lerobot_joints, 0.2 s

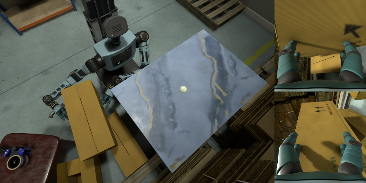R joints -34 27 80 88 -58 85 -72, 254 -609 497, 96 27 -11, -12 3 -99, 112, tips 19 -66 131, 19 66 131, -19 66 131, -19 -67 131. L joints 47 -13 -81 97 12 -52 67, 316 -334 491, 34 -85 -39, -59 13 -80, 112, tips 18 67 131, 19 -68 131, -19 -66 131, -19 66 131. Torso joints 178. Camera 721 -338 1573, -28 25 -93, 60 80 3
{"right_j1.pos": -34.2, "right_j2.pos": 26.6, "right_j3.pos": 79.9, "right_j4.pos": 87.9, "right_j5.pos": -58.1, "right_j6.pos": 84.9, "right_j7.pos": -72.4, "right_grip.pos": 100, "right_thumb_x.pos": 18.6, "right_thumb_y.pos": -65.9, "right_thumb_z.pos": 131.1, "right_index_x.pos": 18.6, "right_index_y.pos": 65.8, "right_index_z.pos": 131.2, "right_middle_x.pos": -18.6, "right_middle_y.pos": 66.0, "right_middle_z.pos": 130.9, "right_ring_x.pos": -18.6, "right_ring_y.pos": -66.6, "right_ring_z.pos": 130.8, "left_j1.pos": 46.6, "left_j2.pos": -13.0, "left_j3.pos": -81.0, "left_j4.pos": 96.9, "left_j5.pos": 11.6, "left_j6.pos": -52.2, "left_j7.pos": 67.1, "left_grip.pos": 100, "left_thumb_x.pos": 18.1, "left_thumb_y.pos": 66.9, "left_thumb_z.pos": 130.8, "left_index_x.pos": 18.6, "left_index_y.pos": -67.6, "left_index_z.pos": 130.7, "left_middle_x.pos": -18.6, "left_middle_y.pos": -66.1, "left_middle_z.pos": 131.0, "left_ring_x.pos": -18.6, "left_ring_y.pos": 66.1, "left_ring_z.pos": 131.0, "t1.pos": 178.1}

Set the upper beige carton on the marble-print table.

{"right_j1.pos": -33.8, "right_j2.pos": 26.0, "right_j3.pos": 79.6, "right_j4.pos": 88.8, "right_j5.pos": -57.9, "right_j6.pos": 84.8, "right_j7.pos": -72.5, "right_grip.pos": 100, "right_thumb_x.pos": 18.6, "right_thumb_y.pos": -65.8, "right_thumb_z.pos": 131.2, "right_index_x.pos": 18.6, "right_index_y.pos": 65.7, "right_index_z.pos": 131.2, "right_middle_x.pos": -18.6, "right_middle_y.pos": 62.7, "right_middle_z.pos": 132.7, "right_ring_x.pos": -18.6, "right_ring_y.pos": -69.0, "right_ring_z.pos": 129.7, "left_j1.pos": 46.7, "left_j2.pos": -14.2, "left_j3.pos": -81.1, "left_j4.pos": 95.8, "left_j5.pos": 11.0, "left_j6.pos": -52.1, "left_j7.pos": 67.7, "left_grip.pos": 92, "left_thumb_x.pos": 22.1, "left_thumb_y.pos": 58.9, "left_thumb_z.pos": 133.8, "left_index_x.pos": 18.6, "left_index_y.pos": -60.8, "left_index_z.pos": 133.3, "left_middle_x.pos": -18.6, "left_middle_y.pos": -66.2, "left_middle_z.pos": 131.0, "left_ring_x.pos": -18.6, "left_ring_y.pos": 66.2, "left_ring_z.pos": 131.0, "t1.pos": 185.1}
